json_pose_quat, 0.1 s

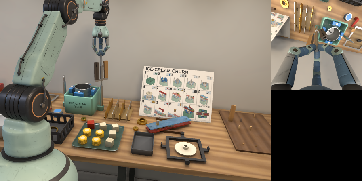R 544 -194 357, 0 -1 -100, 44 90 -1, 5, tips 0 -11 146, 9 5 146, -9 5 146. Base. Camera -735 -312 679, 92 -6 -39, -5 -100 5
{"arm": {"position": [0.544, -0.194, 0.357], "rotation": [0.001, -0.226, -0.974, 0.003], "gripper": 0.005, "thumb": [0.000, -0.011, 0.146], "index": [0.009, 0.005, 0.146], "middle": [-0.009, 0.005, 0.146]}, "base": [0.000, 0.000, 0.000]}

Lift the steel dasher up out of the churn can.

{"arm": {"position": [0.544, -0.194, 0.358], "gripper": 0.023, "thumb": [0.000, 0.012, 0.131], "index": [-0.020, -0.012, 0.122], "middle": [0.019, -0.012, 0.121]}}
